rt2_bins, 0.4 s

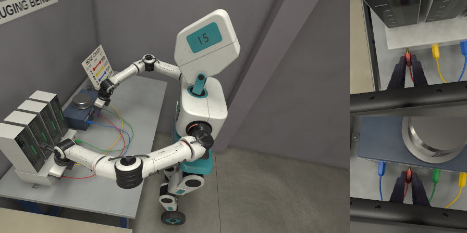R 627 -124 59, 34 -1 -94, -6 -100 -1, 16. L 653 305 59, 33 -2 -94, -6 -100 0, 16. Base. Camera 239 716 946, -9 -72 -69, -98 -4 18

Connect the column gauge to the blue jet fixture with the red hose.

0 132 128 128 128 128 128 255 131 128 128 128 128 128 255 128 128 128
